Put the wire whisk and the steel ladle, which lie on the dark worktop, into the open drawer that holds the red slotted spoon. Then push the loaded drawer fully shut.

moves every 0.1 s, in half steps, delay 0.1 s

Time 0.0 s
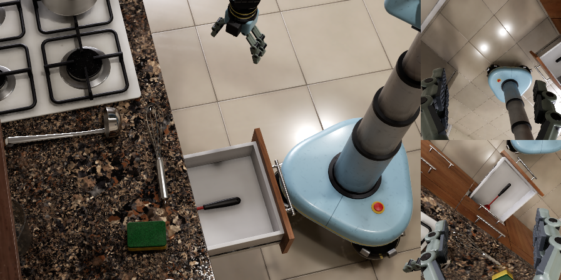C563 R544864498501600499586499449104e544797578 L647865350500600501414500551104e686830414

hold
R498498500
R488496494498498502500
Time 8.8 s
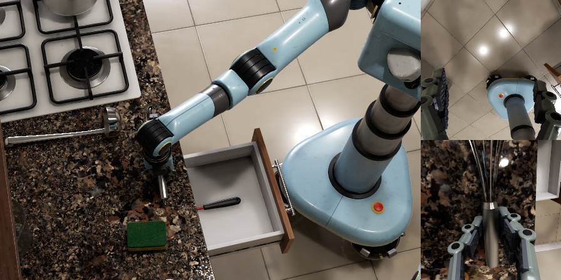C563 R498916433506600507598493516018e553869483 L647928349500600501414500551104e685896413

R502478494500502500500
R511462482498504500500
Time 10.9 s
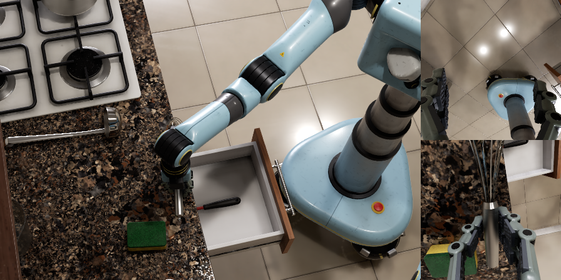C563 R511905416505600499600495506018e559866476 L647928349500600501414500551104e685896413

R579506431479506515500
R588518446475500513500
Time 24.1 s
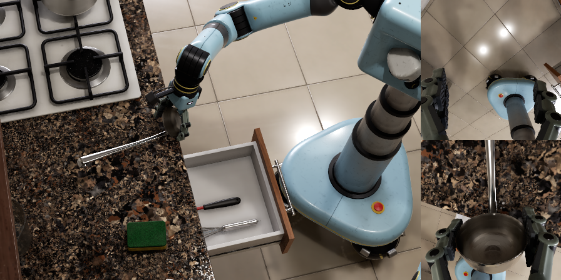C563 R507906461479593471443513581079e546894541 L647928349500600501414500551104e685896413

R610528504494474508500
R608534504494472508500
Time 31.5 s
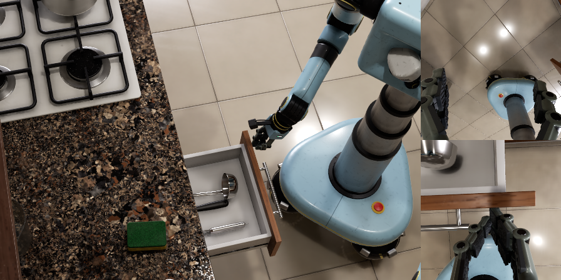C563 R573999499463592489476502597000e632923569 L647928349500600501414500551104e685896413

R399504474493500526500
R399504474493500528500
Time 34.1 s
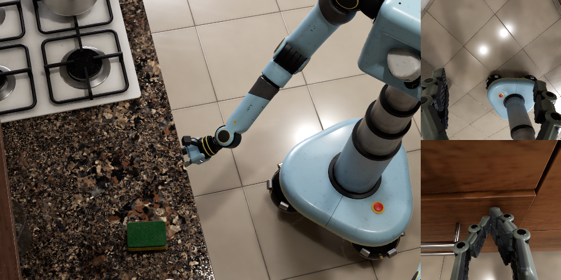C563 R501999480418553478475502597000e591928537 L647928349500600501414500551104e685896413

R490498498
R488498498
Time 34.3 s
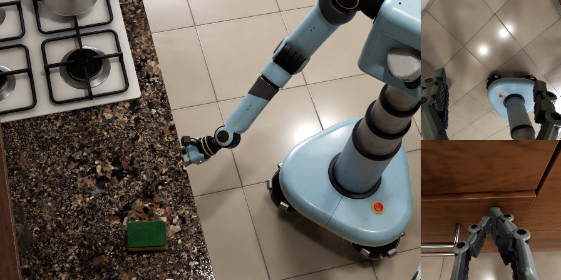C563 R500999480418553478475502597000e591928536 L647928349500600501414500551104e685896413

R488498498
R488500500
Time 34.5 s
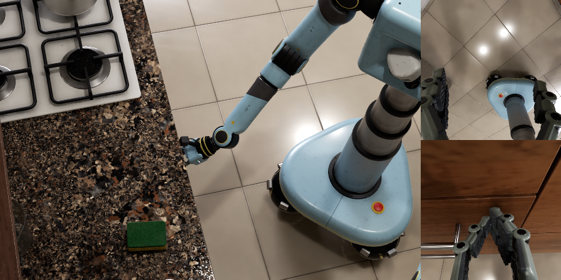C563 R499999480418553478475502597000e590928535 L647928349500600501414500551104e685896413

R488500498
R500500500
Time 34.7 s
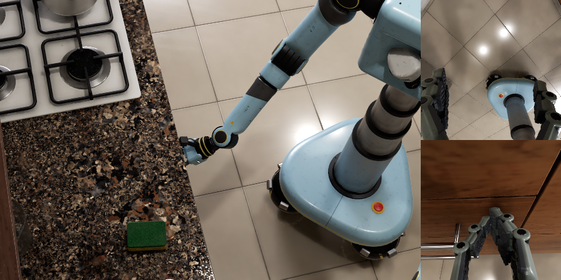C563 R499999479418553478475502597000e589927535 L647928349500600501414500551104e685896413

hold
hold
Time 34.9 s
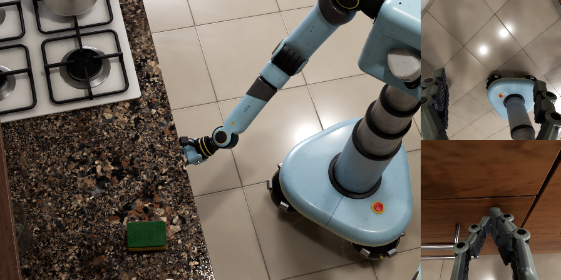C563 R499999479418553478475502597000e590927535 L647928349500600501414500551104e685896413

hold
hold
hold
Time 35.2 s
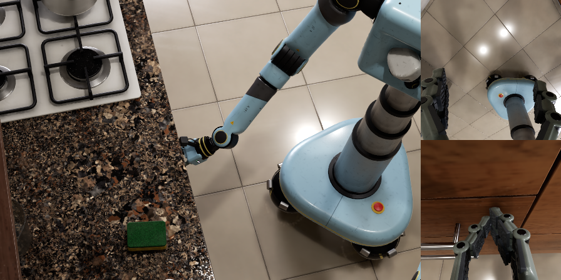C563 R499999479418553478475502597000e589927535 L647928349500600501414500551104e685896413

R520490507500500500540
R544482512500500500540
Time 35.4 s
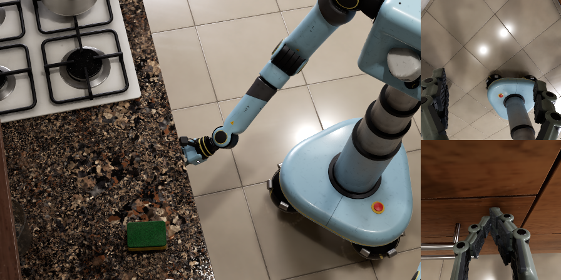C563 R499999479418553478475502597000e589927535 L647928349500600501414500551104e685896413

R569476521500500500540
R581468521500500502540
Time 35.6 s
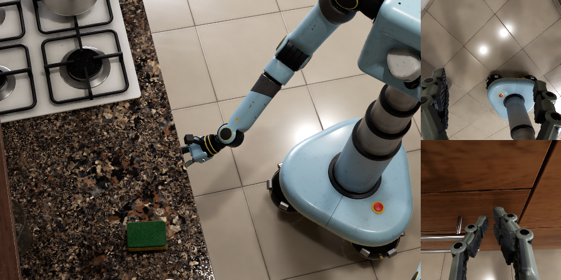C563 R504999481418554478476502597015e593928540 L647928349500600501414500551104e685896413

R587468524500500502540
R581470521500500500540
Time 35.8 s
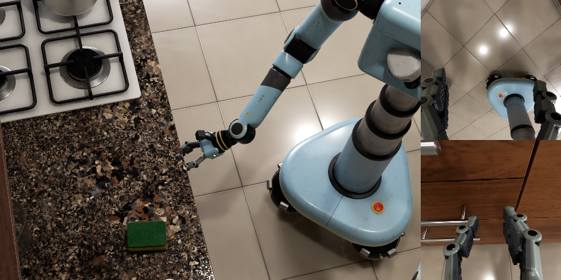C563 R513999483418553478475502597042e600929547 L647928349500600501414500551104e685896413

R561476518500500500540
R540484512500500502540
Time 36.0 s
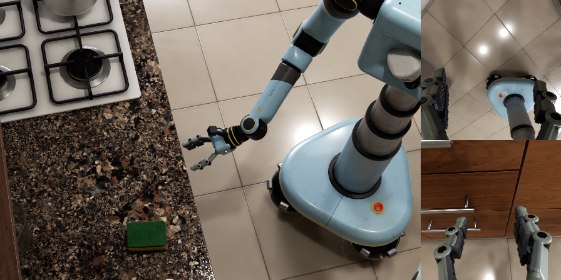C563 R522999485418554478476502597071e606929553 L647928349500600501414500551104e685896413

hold
R506498502
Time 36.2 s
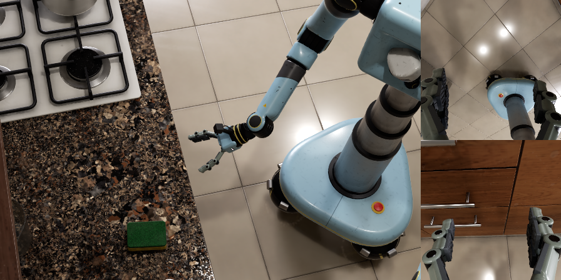C563 R525999486418553479476501597099e610929556 L647928349500600501414500551104e685896413

hold
hold
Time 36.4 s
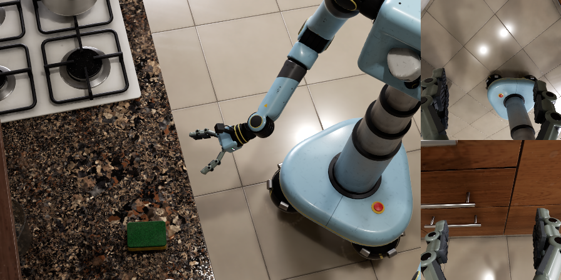C563 R525999486418553479476501597104e611929557 L647928349500600501414500551104e685896413

hold
hold
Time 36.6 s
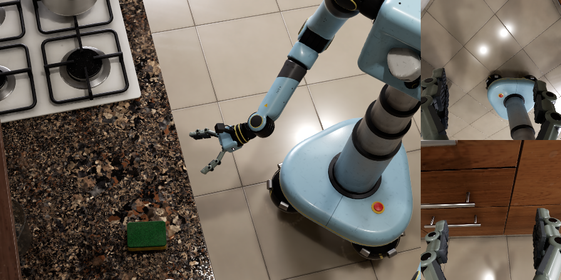C563 R525999487418553479476501597104e611929557 L647928349500600501414500551104e685896413

hold
hold
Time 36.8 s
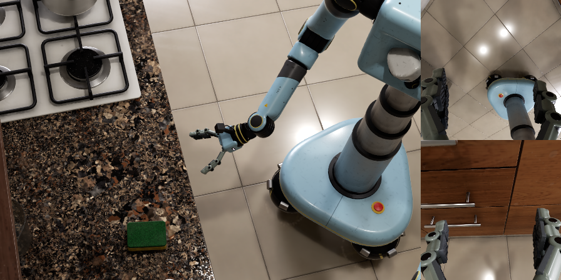C563 R525999487418553479476501597104e611929557 L647928349500600501414500551104e685896413

hold
hold
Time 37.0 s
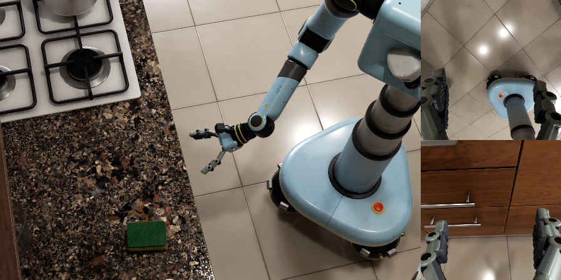C563 R525999487418553479476501597104e611929557 L647928349500600501414500551104e685896413

hold
hold
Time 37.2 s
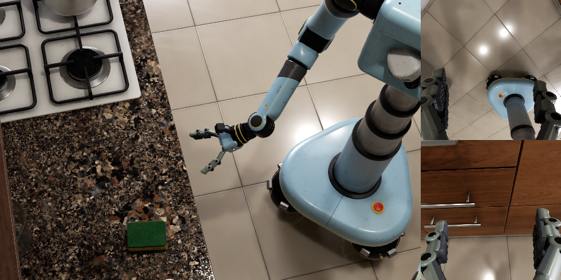C563 R525999487418553479476501597104e611929557 L647928349500600501414500551104e685896413

done
